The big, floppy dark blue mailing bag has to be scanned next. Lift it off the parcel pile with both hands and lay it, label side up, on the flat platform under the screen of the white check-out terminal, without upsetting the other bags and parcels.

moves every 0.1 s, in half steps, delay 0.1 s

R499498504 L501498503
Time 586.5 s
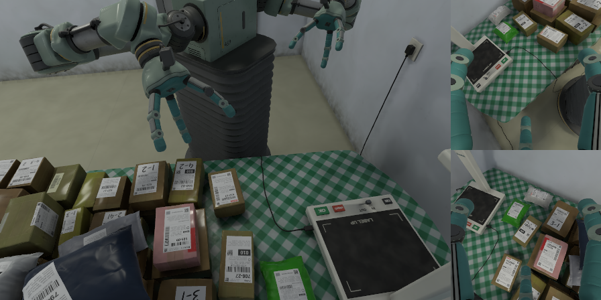C547 R479580338542565437410540481142t500418647i571541647m429541647e390560395 L567592434462564433408479532142t500582647i571459647m429459647e617599521

R501498503
R505498503500498500500
R513498502498494499500
R525500502497492498500
R537504502497488498500e522520474
R548506503495484497500e524524470
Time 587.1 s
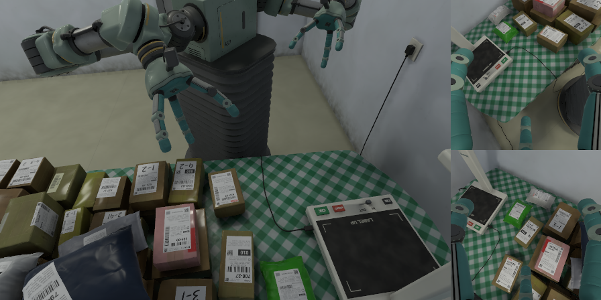C547 R482580338544565438411540478142t500418647i571541647m429541647e391561393 L567592434462564433408479532142t500582647i571459647m429459647e617599521

R557510504496480495500e529530466
R564514504495478492500e530540465
R567518503495476490500e535554461
R570522503496476488500e537568462
R567524503495476485500e537580465 Le498500499
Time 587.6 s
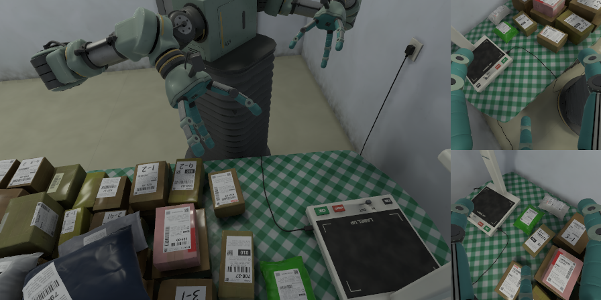C547 R494583338555561443417543465142t500418647i571541647m429541647e396567387 L567592434462564433408479532142t500582647i571459647m429459647e617599521

R563528503497478483500e536588471
R553536499496480481500e533602479
R539540495498484477500e528614490
R522544488496490476500e516620505
R505550482498496475500e509622520 L498496503
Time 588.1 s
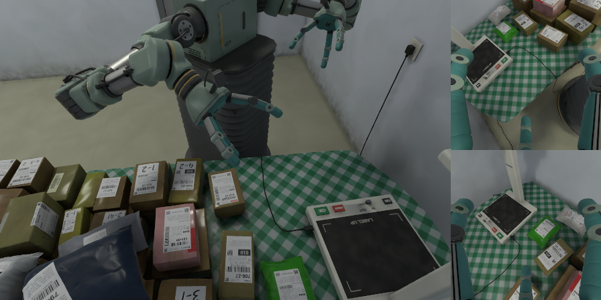C547 R507590337570552451428552453142t500418647i571541647m429541647e403585382 L567593434462564433408479532142t500582647i571459647m429459647e617599521

R483556475496502476500e499622535
R460562469498508477500e490616548
R438566464498516482500e481610562
R413572462497522483500e474604576
R391576462496528488500e466594588
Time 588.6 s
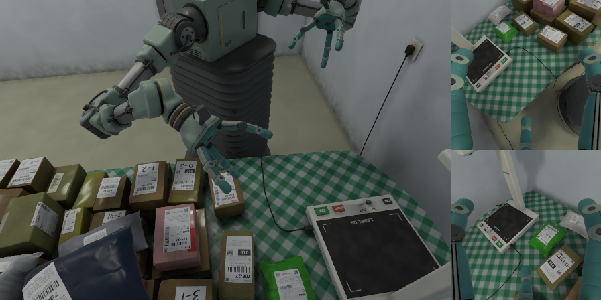C547 R501602331575540448436562454142t500418647i571541647m429541647e402609389 L567592435462564433408479532142t500582647i571459647m429459647e617599521

R368580464495532492500e461584601
R350578469495534497500e456568607
R336576477494536501500e454554611
R326570485494538506500e453540613
R321564496493538510500e454528611
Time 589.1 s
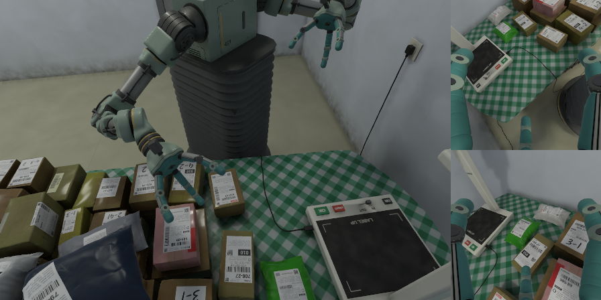C547 R473618324564534431430563467142t500418647i571541647m429541647e394626409 L567592435462564433408479532142t500582647i571459647m429459647e617599521

R320554505493538514500e456516607
R327544513494536517500e459508602
R337532520495532518500e465500594
R352522523495530518500e470494583
R369516525496526517500
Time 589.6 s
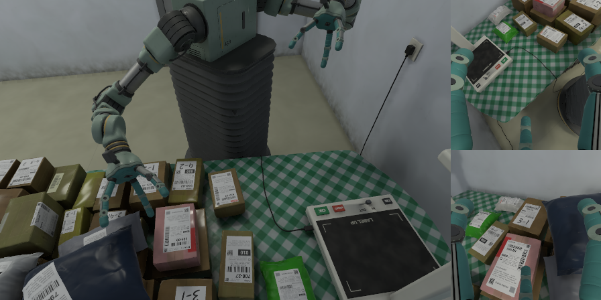C547 R437628324541536417418555483142t500418647i571541647m429541647e385630431 L567592435462564433408479532142t500582647i571459647m429459647e617599521

R391510524496520514500
R415504521497516512500
R441500517497512508500
R466498511
hold
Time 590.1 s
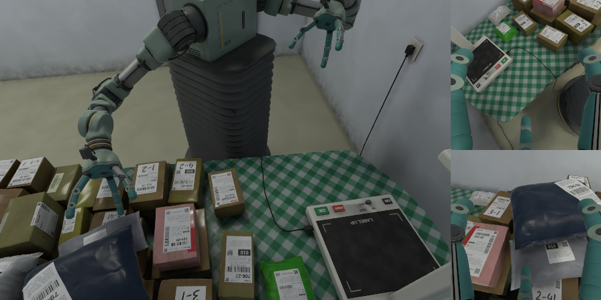C547 R418630328527538411412547493142t500418647i571541647m429541647e381628444 L567592435462564433408479532142t500582647i571459647m429459647e617599521

hold
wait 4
R499494504
R499492504
hold
hold
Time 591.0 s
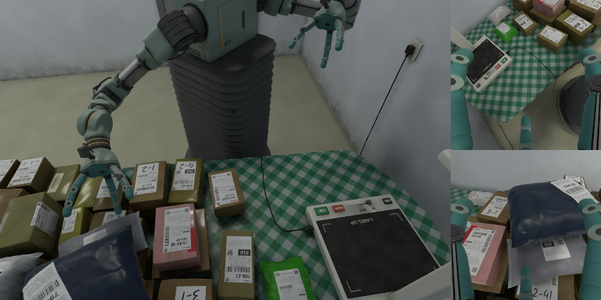C547 R417630329526537411412547494142t500418647i571541647m429541647e381628445 L567592435462564433408479532142t500582647i571459647m429459647e617599521

R501496503
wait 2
R501500503499500502500t500507500i494496500m506496500
R501502503t500512500i490494500m510494500
R500504500t500511500i490494500m510494500
R500504500t500509499i491495499m509495499
R500504500t500506500i497498500m503498500
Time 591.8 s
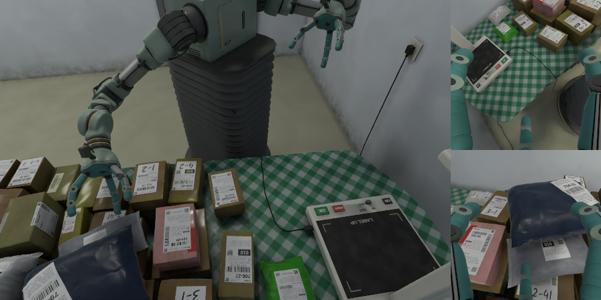C547 R417630329526537411411546494126t500429647i562535647m438535647e381628445 L567592435462564433408479532142t500582647i571459647m429459647e617599521

R502504501t500505500i496498500m504498500
R502504501t500497501i495497501m505497501
R502504501t500507502i481489501m519489501
R500504500t500502500i499500500m501500500
R500504500t500508500i493496500m507496500
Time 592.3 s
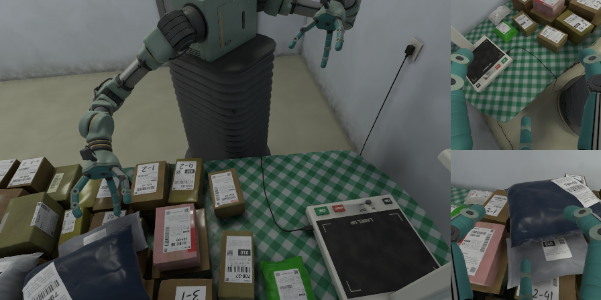C547 R417632328526537411411546494108t500433648i552530648m448530648e381629445 L567592435462564433408479532142t500582647i571459647m429459647e617599521

R500504500t500499499i508505499m492505499
R501506498
R506514487t500497499
R509522475
R512528460
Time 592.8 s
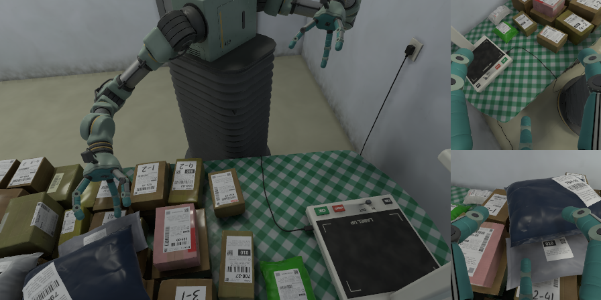C547 R417634327526537411411546494109t500437647i554531647m446531647e382630445 L567592435462564433408479532142t500582647i571459647m429459647e617599521

R515526452
R516518450
R515508452
R515498452
R513492454
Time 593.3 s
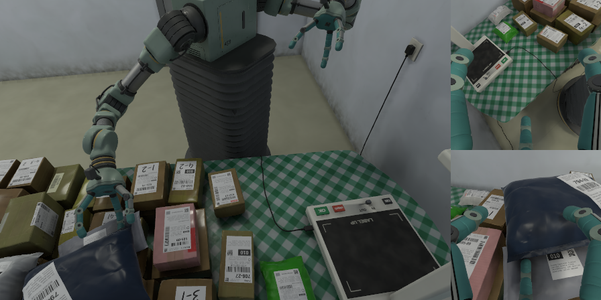C547 R420639318526537411411546493110t500436647i554532647m446532647e385632436 L567592434462564433408479532142t500582647i571459647m429459647e617599521

R513488454
R513484454
R512482455
R513482458
R509486472m502499500
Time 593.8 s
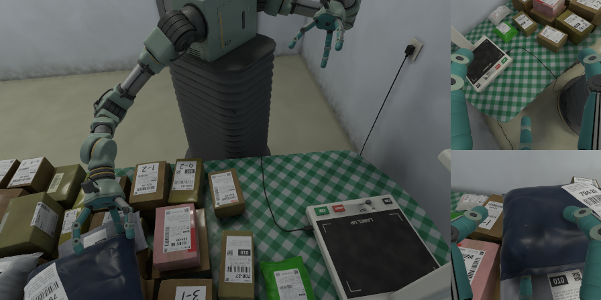C547 R423638308526537411412546494112t500436647i554532647m443532647e388631426 L567592435462564433408479532142t500582647i571459647m429459647e617599521

Rm503499500
hold
Rm504499500
Rm504499500
Rm505499500
Rt500497500i503502500m502501501
